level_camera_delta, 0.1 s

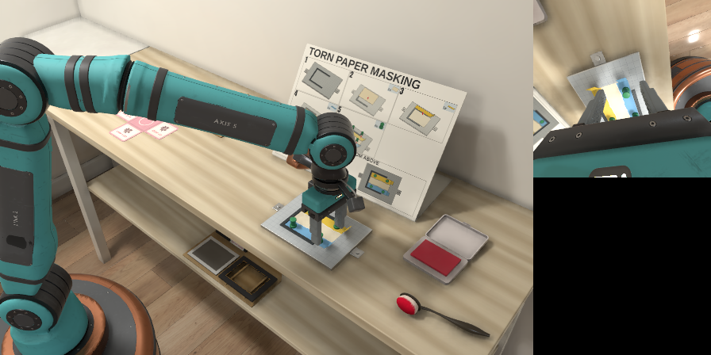R 100 754 758, 1 100 -1, -75 0 -67, 60. Camera 808, -2 63 78, 100 4 0

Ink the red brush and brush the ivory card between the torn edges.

R510500492496523496500
